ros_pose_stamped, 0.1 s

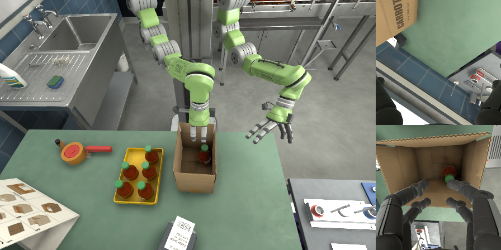R 608 60 278, 11 -1 -99, -99 5 -11, 29, tips 19 -22 147, 18 23 146, -18 22 147, -18 -22 147. L 611 334 229, 57 -24 -79, -28 84 -46, 126, tips 19 100 127, 18 -102 129, -18 -100 130, -18 102 129. Base. Camera 1001 63 897, -57 -6 -82, -4 100 -5
right_pose: {position: {x: 0.6080, y: 0.0599, z: 0.2783}, orientation: {x: -0.689, y: 0.723, z: -0.042, w: 0.040}}
right_gripper: {position: 0.0288}
right_thumb: {thumb_x: 0.0185, thumb_y: -0.0223, thumb_z: 0.1470}
right_index: {index_x: 0.0184, index_y: 0.0226, index_z: 0.1465}
right_middle: {middle_x: -0.0184, middle_y: 0.0222, middle_z: 0.1467}
right_ring: {ring_x: -0.0184, ring_y: -0.0223, ring_z: 0.1468}
left_pose: {position: {x: 0.6112, y: 0.3343, z: 0.2287}, orientation: {x: -0.205, y: 0.922, z: -0.192, w: 0.266}}
left_gripper: {position: 0.1261}
left_thumb: {thumb_x: 0.0185, thumb_y: 0.1001, thumb_z: 0.1273}
left_index: {index_x: 0.0184, index_y: -0.1024, index_z: 0.1286}
left_middle: {middle_x: -0.0184, middle_y: -0.1000, middle_z: 0.1301}
left_ring: {ring_x: -0.0184, ring_y: 0.1022, ring_z: 0.1288}
base: {forward: 0.0000, left: 0.0000, turn_left: 0.000}

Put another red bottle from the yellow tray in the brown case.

right_pose: {position: {x: 0.6178, y: 0.0111, z: 0.2815}, orientation: {x: -0.685, y: 0.725, z: -0.051, w: 0.048}}
right_gripper: {position: 0.0285}
right_thumb: {thumb_x: 0.0186, thumb_y: -0.0222, thumb_z: 0.1470}
right_index: {index_x: 0.0184, index_y: 0.0223, index_z: 0.1464}
right_middle: {middle_x: -0.0184, middle_y: 0.0227, middle_z: 0.1469}
right_ring: {ring_x: -0.0184, ring_y: -0.0222, ring_z: 0.1469}
left_pose: {position: {x: 0.6113, y: 0.3337, z: 0.2293}, orientation: {x: -0.205, y: 0.922, z: -0.191, w: 0.266}}
left_thumb: {thumb_x: 0.0185, thumb_y: 0.1008, thumb_z: 0.1265}
left_index: {index_x: 0.0184, index_y: -0.1024, index_z: 0.1287}
left_middle: {middle_x: -0.0184, middle_y: -0.1017, middle_z: 0.1288}
base: {forward: -0.0001, left: 0.0000, turn_left: 0.000}
